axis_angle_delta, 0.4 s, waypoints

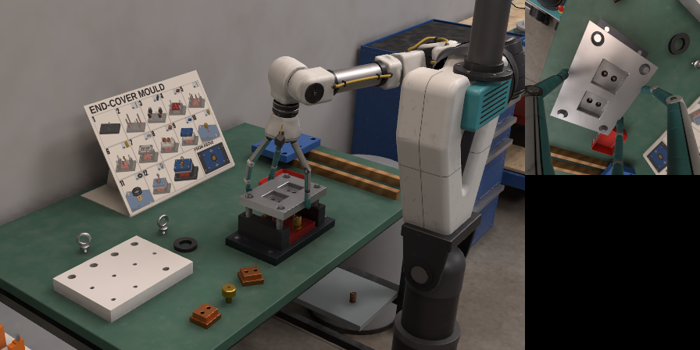R 506 -204 965, 9 0 -100, 100 1 9, 128, tips 0 -93 197, 40 44 203, -40 43 205. Base. Camera -415 1076 1735, 55 -73 -42, -79 -61 3

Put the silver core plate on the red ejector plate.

position: 0.0 0.0 -2.4; rotation: 0.00 0.93 -0.36 0.5; gripper: 11.4; thumb: 0.0 5.1 0.6; index: -1.8 -4.1 -0.3; middle: 1.7 -3.6 -0.2
base: 0.0 0.0 0.0
